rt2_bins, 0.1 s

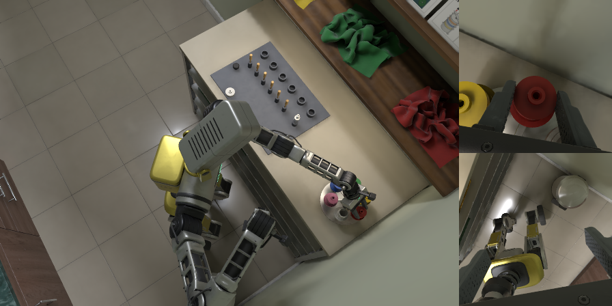R 277 -189 474, 0 0 -100, 0 -100 0, 110. L 715 56 106, 57 -33 -75, -51 -86 -1, 46. Base. Camera 218 -345 1666, -7 32 -95, 97 23 1

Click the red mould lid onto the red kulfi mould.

0 128 128 128 128 128 128 0 128 128 128 128 128 128 179 128 128 128
